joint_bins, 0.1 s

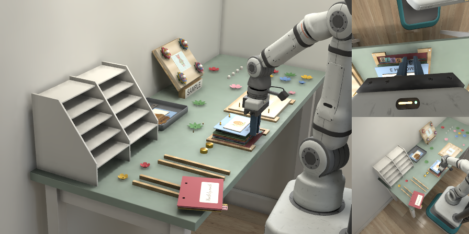R joints 29 -8 139 0 49 -26, 310 -137 47, 0 0 -100, 5 100 0, 16. Torso joints 352. Base. Camera -148 1552 823, 37 -84 -39, -91 -41 3

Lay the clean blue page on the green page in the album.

127 129 128 128 128 129 0 128 128 128 128
